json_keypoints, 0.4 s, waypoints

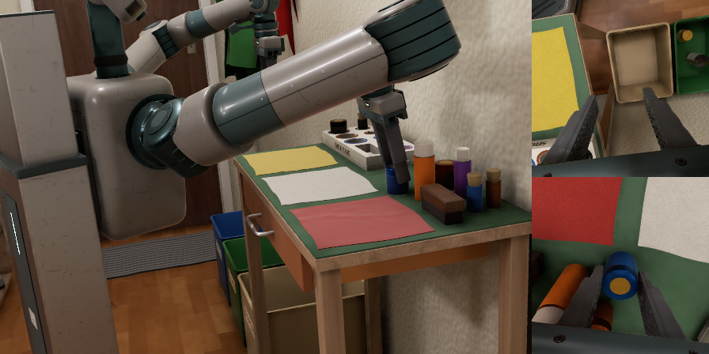R 477 -334 819, 19 -8 -98, 36 93 0, 43. L 571 231 907, 0 0 -100, 36 93 0, 60. Base. Camera -380 -1206 1176, 51 81 -27, 83 -55 -9
{"right": {"points": [453.9, -323.9, 936.1, 465.7, -363.1, 818.9, 488.7, -304.1, 818.6]}, "left": {"points": [571.0, 231.1, 1027.5, 585.0, 268.1, 907.3, 556.2, 193.6, 907.6]}, "base": [0.0, 0.0, 0.000]}

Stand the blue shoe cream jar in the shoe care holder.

{"right": {"points": [454.2, -321.0, 969.4, 467.4, -356.5, 852.2, 487.5, -304.8, 851.9]}, "left": {"points": [571.2, 231.0, 1027.4, 585.2, 267.9, 907.3, 556.4, 193.5, 907.5]}}
